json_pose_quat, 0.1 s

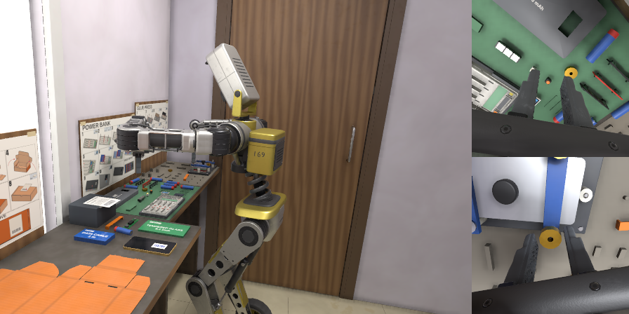R 471 -343 70, 0 0 -100, -51 86 0, 32. L 470 139 121, 0 0 -100, 65 -76 0, 27. Base. Camera -417 1194 515, 36 -90 -23, -92 -39 7
{"right": {"position": [0.471, -0.343, 0.070], "rotation": [0.000, -0.267, 0.964, 0.001], "gripper": 0.032}, "left": {"position": [0.470, 0.139, 0.121], "rotation": [0.001, -0.939, -0.343, 0.000], "gripper": 0.027}, "base": [0.000, 0.000, 0.000]}

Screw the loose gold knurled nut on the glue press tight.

{"right": {"rotation": [0.003, -0.494, 0.869, -0.003]}}
